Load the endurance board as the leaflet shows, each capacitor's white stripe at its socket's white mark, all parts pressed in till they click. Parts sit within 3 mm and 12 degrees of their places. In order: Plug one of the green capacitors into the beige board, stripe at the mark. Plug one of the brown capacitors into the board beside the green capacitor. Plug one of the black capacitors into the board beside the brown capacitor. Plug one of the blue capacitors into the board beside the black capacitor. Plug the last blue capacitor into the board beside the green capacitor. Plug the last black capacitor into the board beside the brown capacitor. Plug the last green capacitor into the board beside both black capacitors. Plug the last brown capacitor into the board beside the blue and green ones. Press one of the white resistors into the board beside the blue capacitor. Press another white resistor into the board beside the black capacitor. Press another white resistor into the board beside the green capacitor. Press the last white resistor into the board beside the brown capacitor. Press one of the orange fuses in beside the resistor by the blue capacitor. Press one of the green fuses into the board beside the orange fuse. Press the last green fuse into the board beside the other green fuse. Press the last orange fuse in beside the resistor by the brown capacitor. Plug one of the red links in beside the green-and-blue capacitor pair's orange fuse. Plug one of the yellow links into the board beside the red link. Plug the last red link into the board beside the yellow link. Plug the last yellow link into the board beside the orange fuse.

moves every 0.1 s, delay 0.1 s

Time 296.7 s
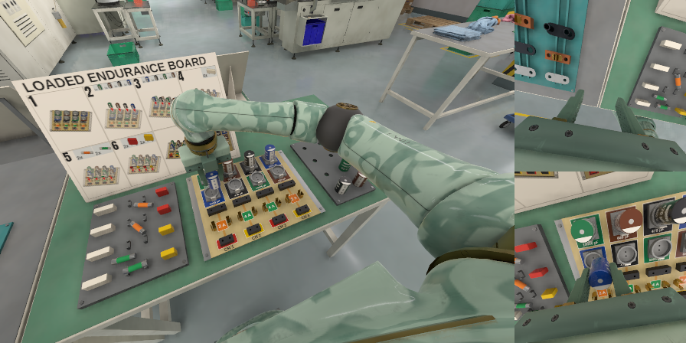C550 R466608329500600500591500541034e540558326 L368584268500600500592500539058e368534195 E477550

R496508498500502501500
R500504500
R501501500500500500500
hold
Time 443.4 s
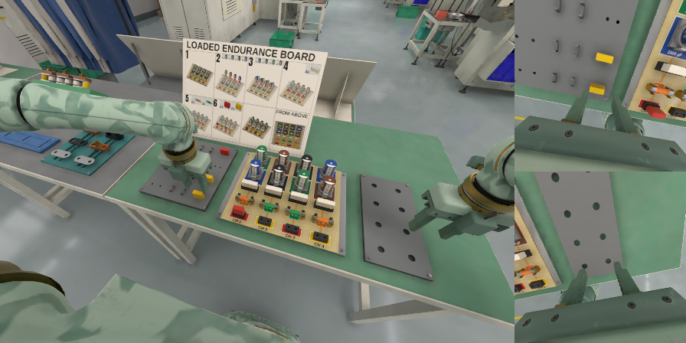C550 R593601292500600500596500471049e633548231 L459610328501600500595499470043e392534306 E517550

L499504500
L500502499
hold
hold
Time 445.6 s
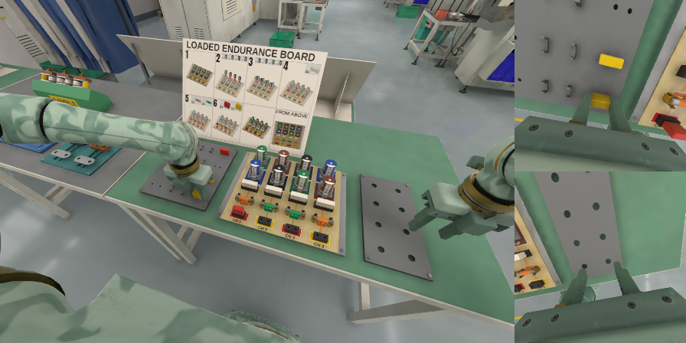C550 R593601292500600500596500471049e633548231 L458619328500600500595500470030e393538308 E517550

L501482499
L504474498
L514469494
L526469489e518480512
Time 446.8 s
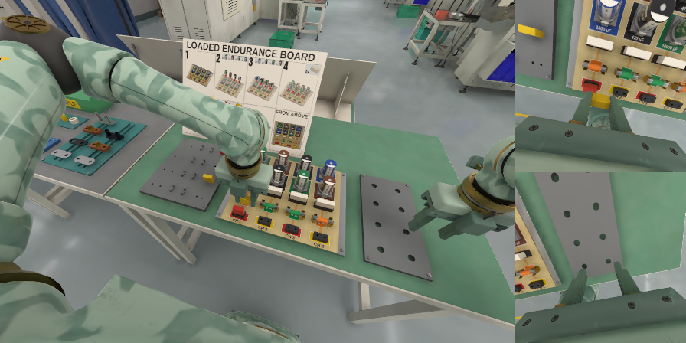C550 R593601293500600500596500471049e633548231 L499604310499600500596501471030e433525324 E517550

L526517489
L512515495
L503511498
L500506499
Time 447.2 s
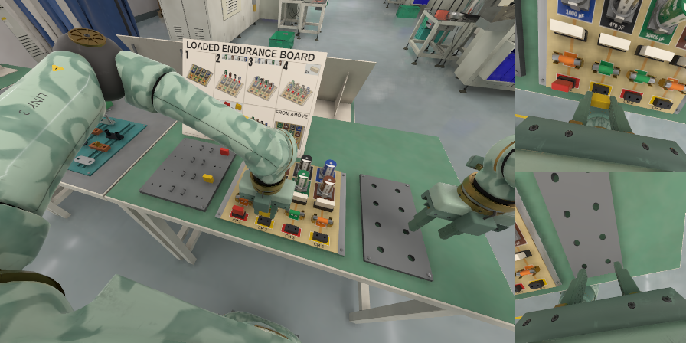C550 R593601293500600500596500471049e633548231 L507610307500600500596500471030e441529325 E517550

L500503500
hold
hold
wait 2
L500503499
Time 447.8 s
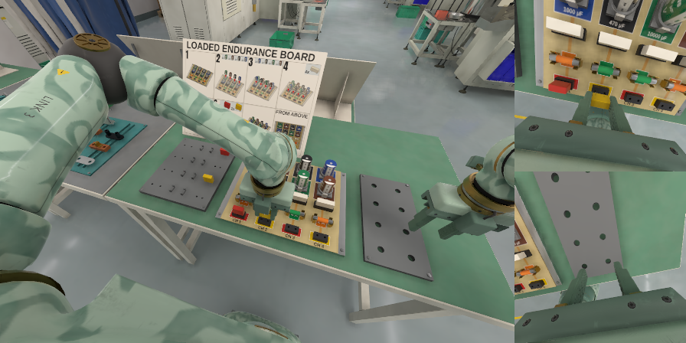C550 R593601293500600500596500471049e633548231 L507611307500600500596500471030e441530325 E517550

L499506499
L499507499
L500506499
L500506499501501500500
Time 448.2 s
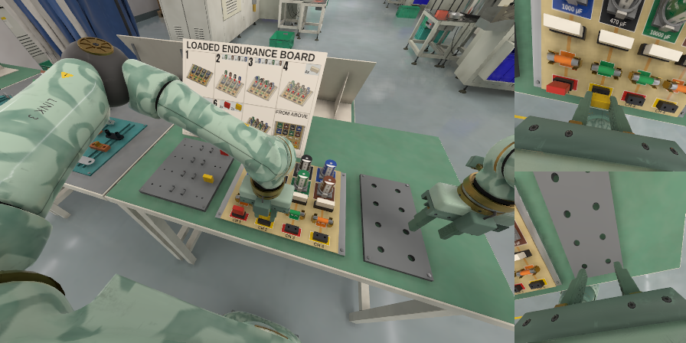C550 R593601293500600500596500471049e633548231 L507614307500600500596500471030e442532325 E517550

L500506500
L499506500
L499505500
L500506500
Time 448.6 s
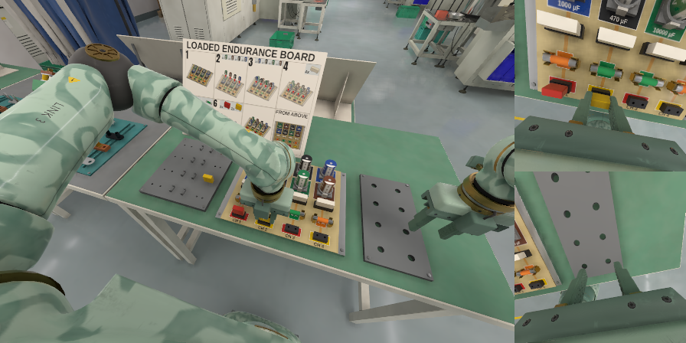C550 R593601293500600500596500471049e633548231 L507616307500600501595500470030e442534325 E517550

L500507500
L500510500
L500512500
hold
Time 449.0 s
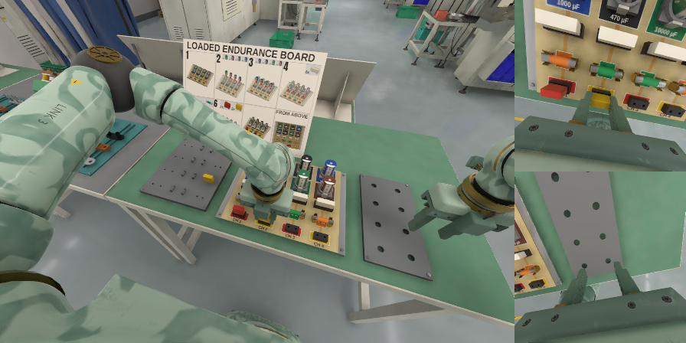C550 R593601293500600500596500471049e633549232 L507617307500600501595500470030e443534326 E517550

hold
L500506500
L500502500
L500500500
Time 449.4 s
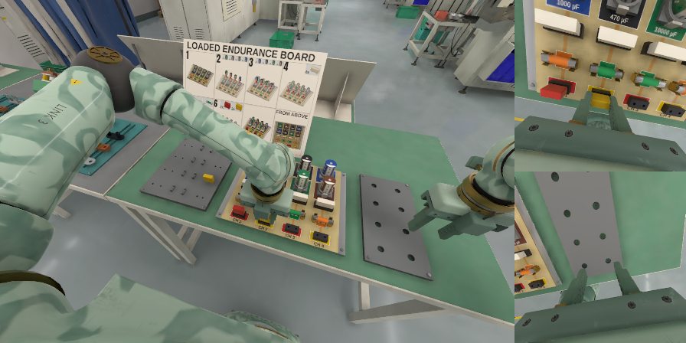C550 R593601293500600500596500471049e633549231 L507617307500600500595500470030e442534325 E517550

L500498500
hold
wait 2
L500498500500499500513
hold
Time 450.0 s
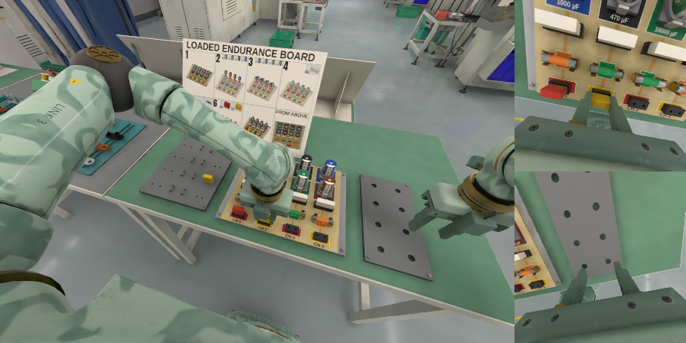C550 R593601293500600500596500471049e633548231 L507617307500600500595500470030e442534325 E517550

hold
hold
L500497499
L500491499
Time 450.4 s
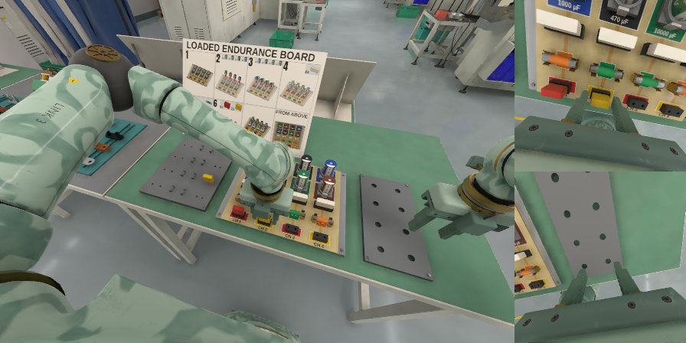C550 R593601293500600500596500471049e633548231 L507616307500600500596500471043e442533325 E517550

L499484501
L497477505
L492476515
L485480530
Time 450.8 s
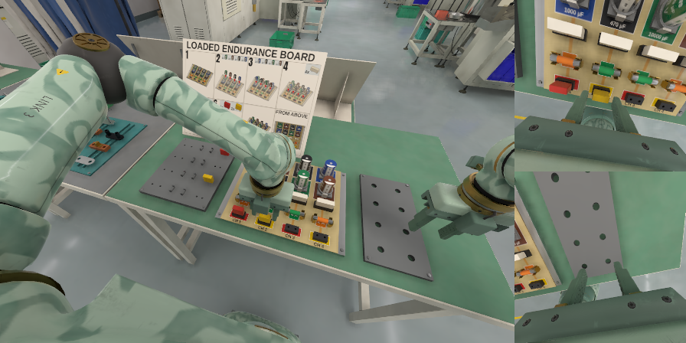C550 R593601293500600500596500471049e633548231 L506608309500600501596500470043e439527325 E517550

L478486541
L476492545
L475496546
L475499547
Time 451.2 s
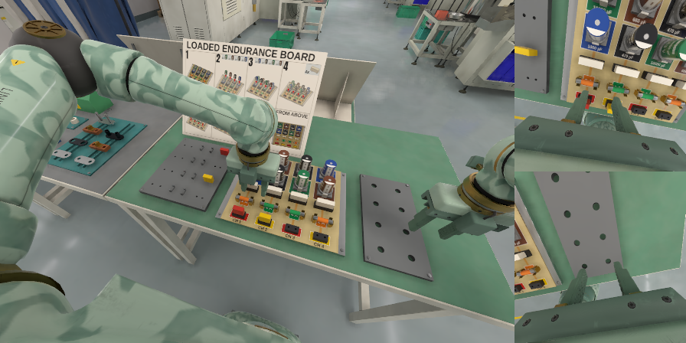C550 R593601293500600500596500471049e633548231 L497603326501600500596500471043e426527323 E517550

L475500547
L475500547
L475500547
L475500547
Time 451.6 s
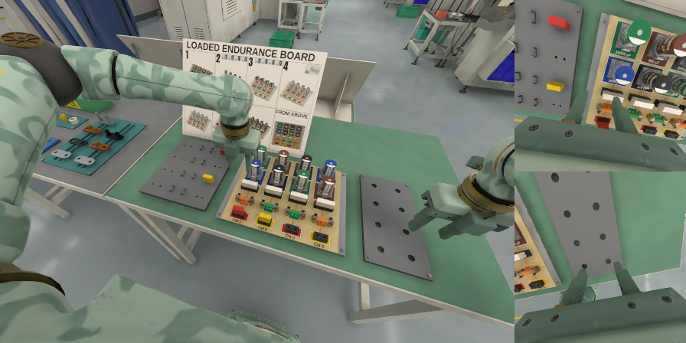C550 R593601293500600500596500471049e633548231 L487603346501600500596499470043e420530322 E517550

L475502547
L476504546
L478508542
L482513535501501501500
